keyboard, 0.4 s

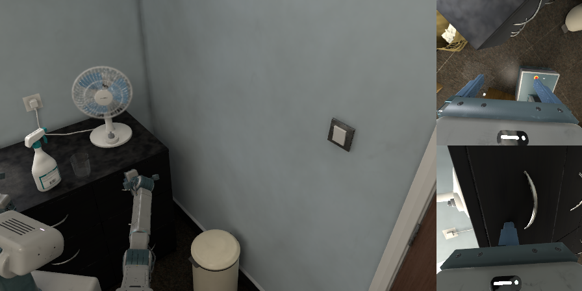R -419 1196 1344, -54 49 69, 30 87 -38, 0. L -776 1049 953, 0 100 0, 99 0 -12, 110. Camera 1369, 0 59 80, 100 -1 0

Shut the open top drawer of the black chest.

R> d24 r17 s7 e1 L> a2 f1 w1
